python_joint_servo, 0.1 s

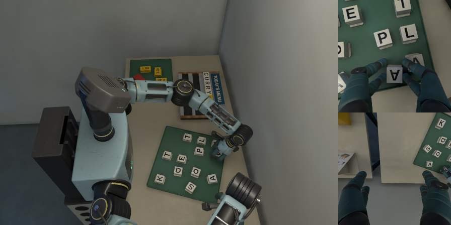R joints 121 60 -96 106 111 -106 -42, 427 -263 302, 0 0 -100, 0 100 0, 112, tips 19 -66 131, 19 66 131, -19 66 131, -19 -66 131. L joints 80 11 -96 55 91 -99 -77, 502 110 31, -32 20 -93, 53 85 0, 28, tips 19 22 131, 19 -22 131, -19 -25 131, -19 25 132. Torso joints 683. Base. Camera 225 -491 1162, 5 60 -80, 100 -8 0
right.servo_j([2.109, 1.049, -1.670, 1.849, 1.934, -1.847, -0.733])
right.gripper.move(0.112)
right.move_thumb(0.019, -0.066, 0.131)
right.move_index(0.019, 0.066, 0.131)
right.move_middle(-0.019, 0.066, 0.131)
right.move_ring(-0.019, -0.066, 0.131)
left.servo_j([1.398, 0.188, -1.669, 0.965, 1.592, -1.735, -1.338])
left.gripper.move(0.028)
left.move_thumb(0.019, 0.022, 0.131)
left.move_index(0.019, -0.022, 0.131)
left.move_middle(-0.019, -0.025, 0.131)
left.move_ring(-0.019, 0.025, 0.132)
torso.move(0.683)
base.move(0.000, 0.000, 0.000)

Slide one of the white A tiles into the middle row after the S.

left.gripper.move(0.016)
left.move_thumb(0.019, 0.018, 0.129)
left.move_index(0.019, -0.014, 0.128)
left.move_middle(-0.019, -0.015, 0.128)
left.move_ring(-0.019, 0.015, 0.129)
